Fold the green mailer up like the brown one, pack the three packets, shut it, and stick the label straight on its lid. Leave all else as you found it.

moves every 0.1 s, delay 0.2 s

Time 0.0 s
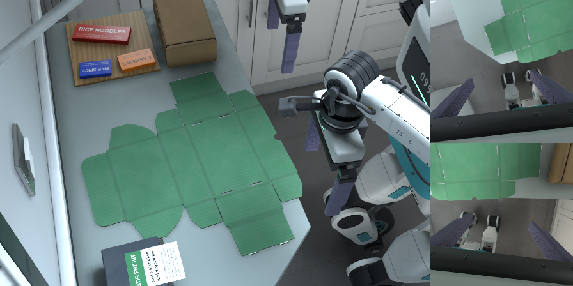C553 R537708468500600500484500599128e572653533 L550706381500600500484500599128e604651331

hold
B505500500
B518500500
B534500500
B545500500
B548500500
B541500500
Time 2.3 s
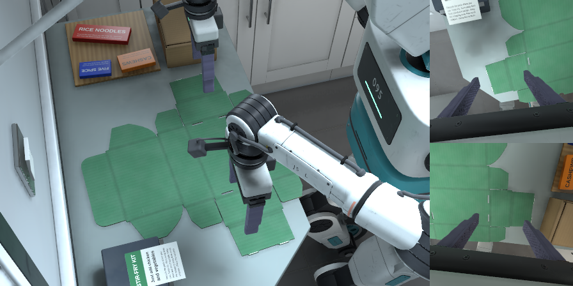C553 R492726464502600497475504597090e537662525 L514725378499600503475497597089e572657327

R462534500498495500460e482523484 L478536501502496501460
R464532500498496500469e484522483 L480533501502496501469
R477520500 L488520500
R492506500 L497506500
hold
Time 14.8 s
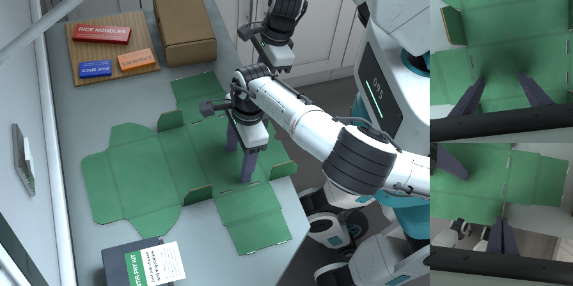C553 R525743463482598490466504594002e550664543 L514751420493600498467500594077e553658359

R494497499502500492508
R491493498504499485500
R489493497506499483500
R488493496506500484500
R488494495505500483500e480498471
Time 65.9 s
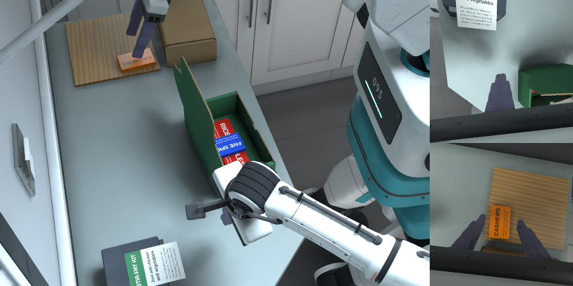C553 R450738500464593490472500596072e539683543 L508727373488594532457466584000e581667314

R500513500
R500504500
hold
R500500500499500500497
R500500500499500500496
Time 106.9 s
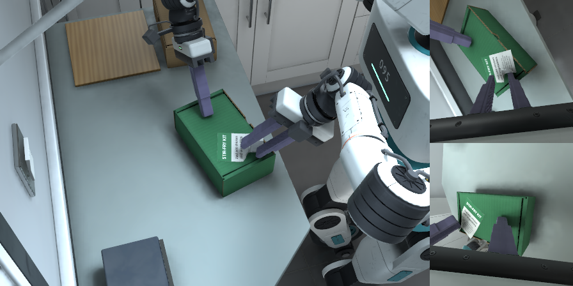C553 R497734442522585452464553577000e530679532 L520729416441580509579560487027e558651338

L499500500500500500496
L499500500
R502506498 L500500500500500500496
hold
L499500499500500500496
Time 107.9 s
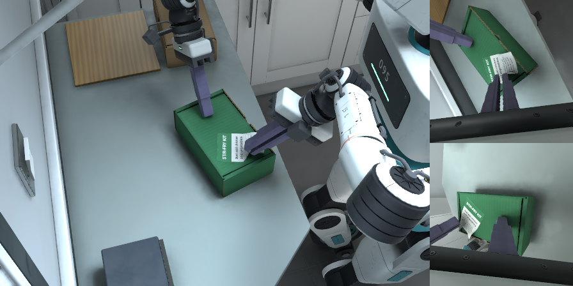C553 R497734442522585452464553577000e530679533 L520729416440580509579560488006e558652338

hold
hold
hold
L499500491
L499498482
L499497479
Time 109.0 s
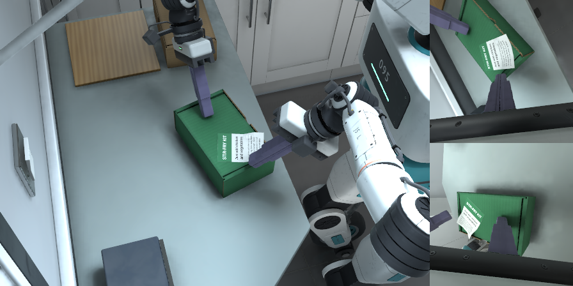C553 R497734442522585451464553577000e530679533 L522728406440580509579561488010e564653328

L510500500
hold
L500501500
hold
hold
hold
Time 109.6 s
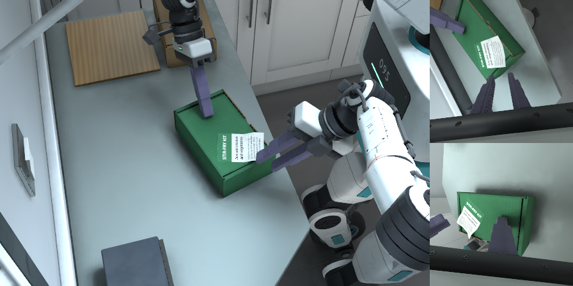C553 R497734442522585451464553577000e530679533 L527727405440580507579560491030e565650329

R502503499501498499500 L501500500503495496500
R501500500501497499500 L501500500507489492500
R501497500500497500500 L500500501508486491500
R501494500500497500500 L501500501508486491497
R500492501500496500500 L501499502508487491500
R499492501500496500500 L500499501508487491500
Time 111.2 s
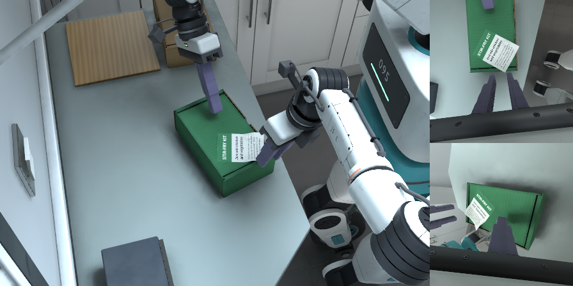C553 R503729440527585454456553573000e529676531 L528727407475596514578512561026e565656326

R508500496 L501500501508486490496
R508500496 L501500502507486490500
R509501496 L500500502507487491500
R509501497 L500501502508487491500
R508501497 L501501501508487491500
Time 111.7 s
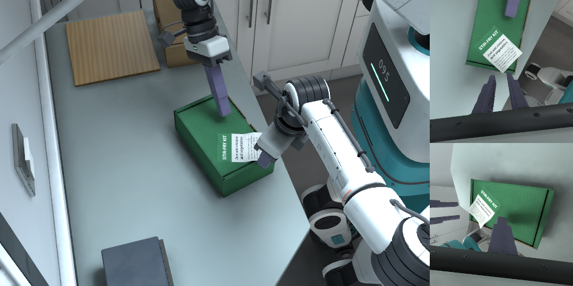C553 R508729438527585454457553573000e530676532 L529727408487596523560489579026e565660322

R508501496 L501501501508486491500e505505493
R507503497 L500502502508486491500
R505505498 L500503502508487491497
R502507499 L500505502508487491500
R501507500 L500508502508487490500
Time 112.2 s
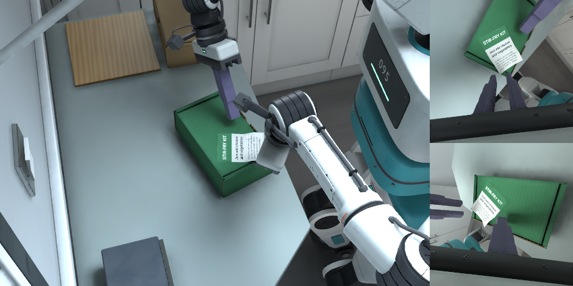C553 R512729436527585454457553573000e530676533 L529727409496593536534468588022e567664319

R501506500 L500511502508487491500
R500506500 L501512502507487491500
L501508501504492495500
hold
R500500500 L500500500500500500500
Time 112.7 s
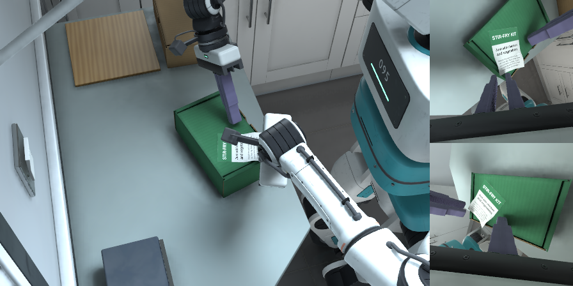C553 R513733436527585454457553573000e530678533 L529732410501587549505451587019e570671314

hold
R500501500
R500503500 L500501502
R500505500 L500501503
R500507500 L500500503
R500508500 L500500503
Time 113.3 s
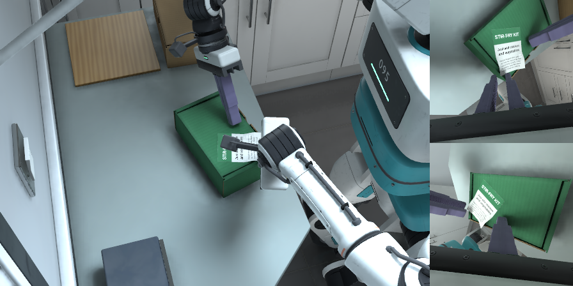C553 R513734436527585454457553573000e530678533 L529733410501587550502450586019e570671314

R500508500 L499500504
R500508500 L499500505
hold
hold
L499499501
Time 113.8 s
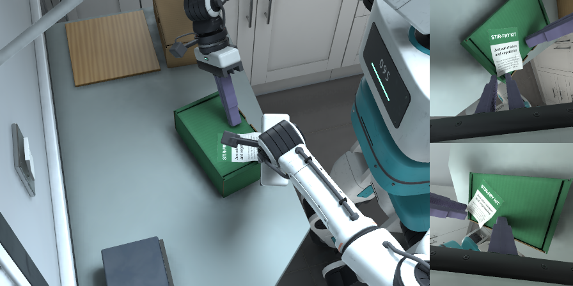C553 R513734436527585454456553572000e530679533 L529733412501587550502450587019e568671315

L498497502
L498496503
L497497503
hold
hold
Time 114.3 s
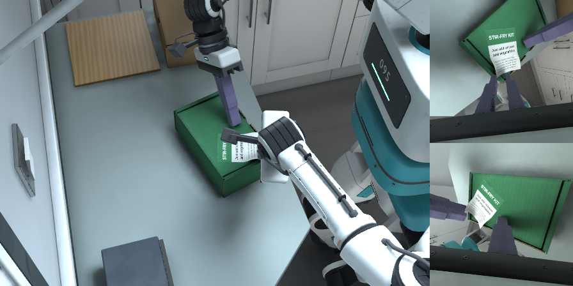C553 R513734436527585454456553572000e530679533 L529731413501587550502450587019e568670316

hold
L496501502
L495501504
L494501505
L493502505
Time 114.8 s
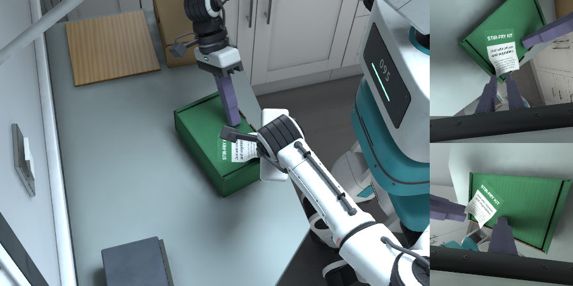C553 R513734436527585454456553572000e530679533 L529731414501587550502450587019e567670316

L493502505
L494503504501500500493
L495503503e499498502
hold
hold
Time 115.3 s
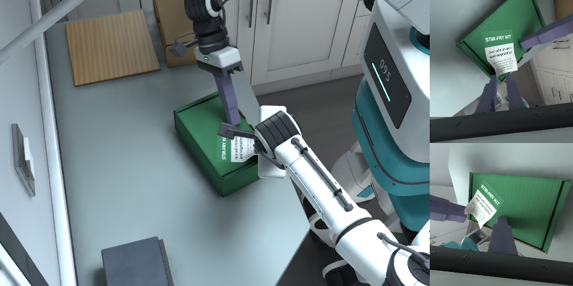C553 R513734436526585454456553573000e530679533 L528730415502587550502450587019e566670318

R501508500501499499500 L496503502500500501496
hold
L499501500500500501497
hold
L500499502
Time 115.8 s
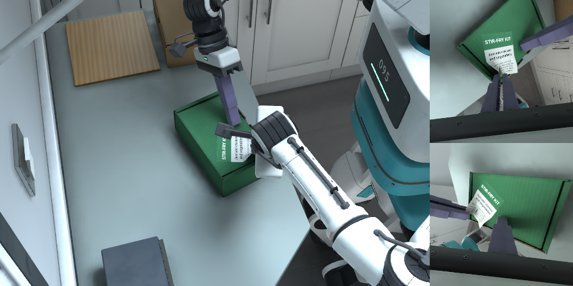C553 R513734436527585454456553572000e530679533 L527731415502587550502450587007e565669318

hold
hold
L498497503504500496500
L497494503506500493500
L495493503507499493500
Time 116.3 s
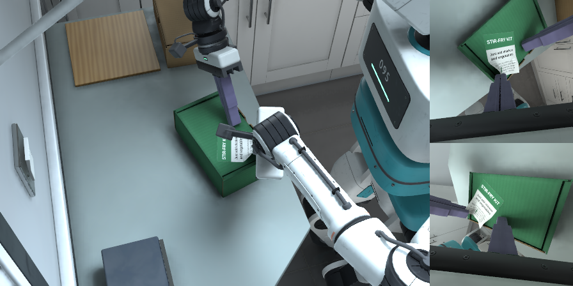C553 R513734436527585454456553572000e530679533 L527731415502587549502451587001e566669318

L495492503507499493500
L494491503507499493497
L494491503507500494500
L495492503505500497500
L497494502503500500504
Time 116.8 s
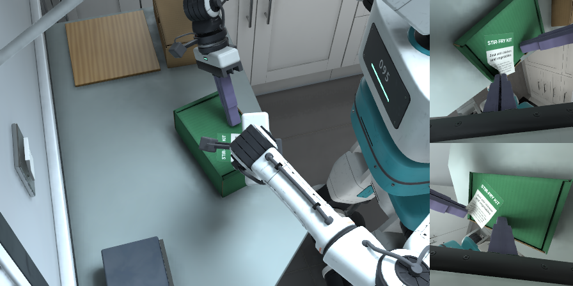C553 R512734436527585454456553573000e530679533 L525729415514581558493443582002e564674318

hold
L498498504503501501490
R502508499
L499500504
hold
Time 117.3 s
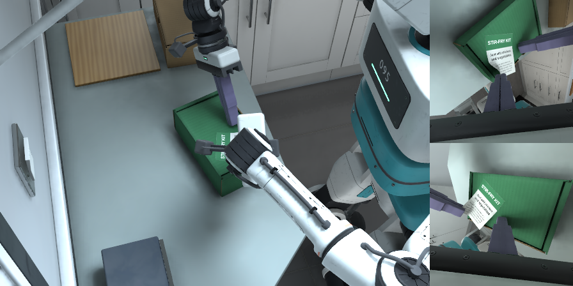C553 R512734436526585454456553573000e530679533 L525727415515579560491441580000e564675318

hold
L499500499500500500500
hold
hold
hold
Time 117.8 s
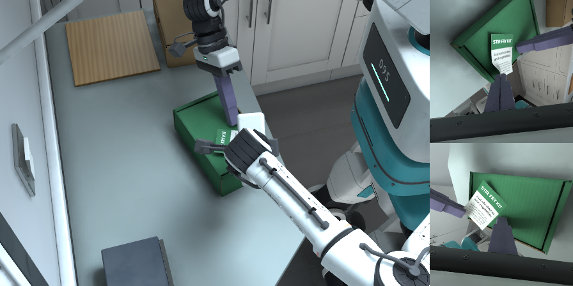C553 R512734436527585454456553573000e530679533 L525728416515578561492440580000e564675318

L499494500
L498488499
L498485499
L498485499
L498485499
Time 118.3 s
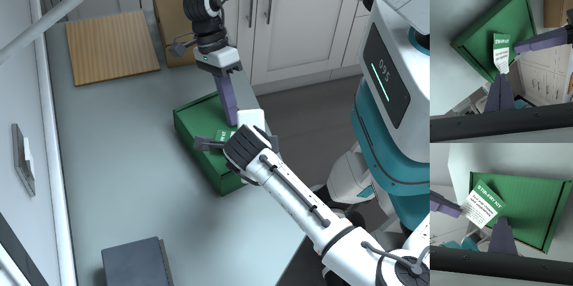C553 R512734436527585454456553573000e530679533 L524724415515578560492440580000e564674318

R502507499 L498485499500499500500e502490501
R502500499 L497481503502494502500
R501492500e500493498 L498480507504489504500
R497487501e500492498 L498485510504486505500
R491486504e499494497 L496492512505485506500
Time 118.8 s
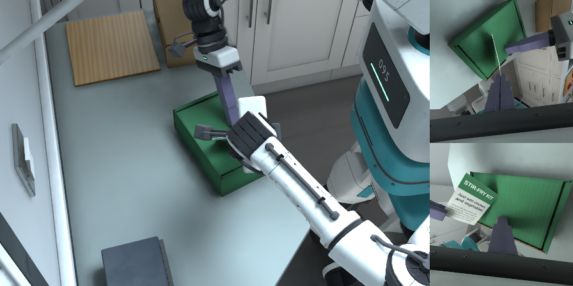C553 R512734436527585455456553573000e530679533 L523715416509577563488438578000e565670318

R485491507e499498498 L495499514505485506500
R481496508500501500500e499500498 L495502513505484506500
R480499509e498501497 L495503513505484506500
R479499509e498502497 L495503513505485506500
R479500509e497501495 L495503514505485506500
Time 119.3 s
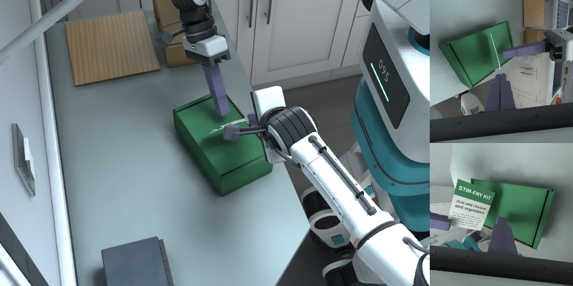C553 R505729439527585455457553573000e530676532 L521712423482571568475430567000e572666314

R481500508e497501495 L496502513504486505500
R489500505e498501497 L498501508503492503500
R496500502e500498499 L500500503
hold
hold
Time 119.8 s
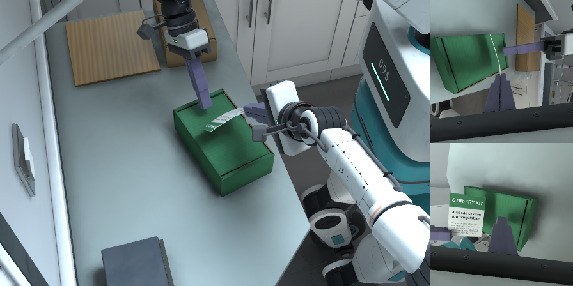C553 R497728443527585454457553573000e528677529 L519713429462564566468423556000e575657316

L495508507500499500500
L491516513
L491520513500499499500
L494518508e487501511
L499516501
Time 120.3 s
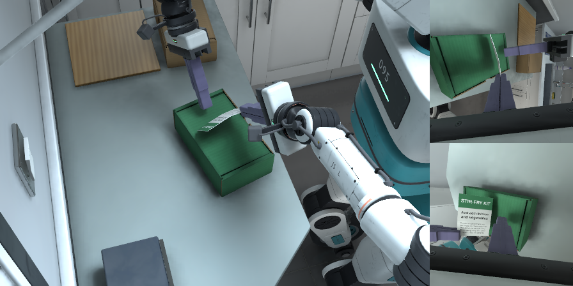C553 R497728443527585455457553573000e528676529 L517718432461564566467423555000e571657319

L502514496
L504514494
L504513494
L503514495
L502514496
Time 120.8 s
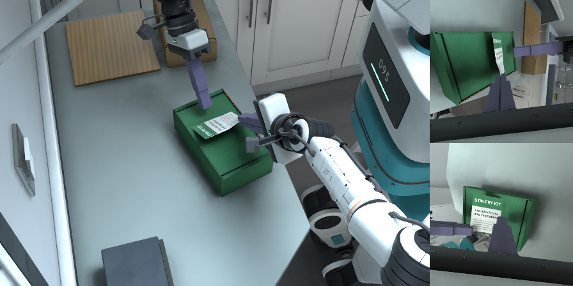C553 R497728443527585455457553573000e528676529 L517726432461564566467423555000e568660320

L501510498
hold
hold
hold
R506502489
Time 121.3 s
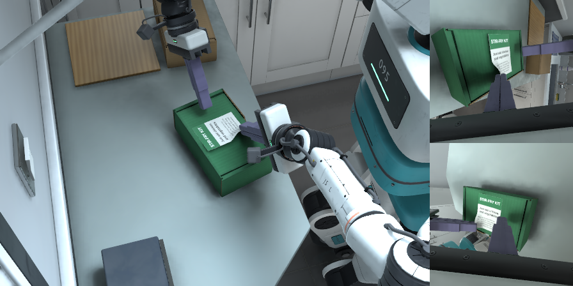C553 R497728443527585455457553573000e528676529 L518731431461564566467423555000e567665318

R512505479
R513508478
R510509483
R506512491
R502513497
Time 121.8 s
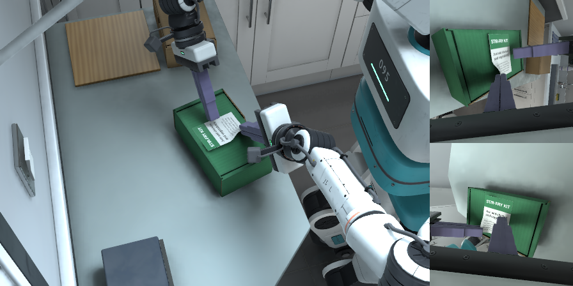C553 R501731435527585455457553573000e527677527 L518731430461564566467423555000e567665318

R500508500
hold
L500501500500500500500
hold
L500500500
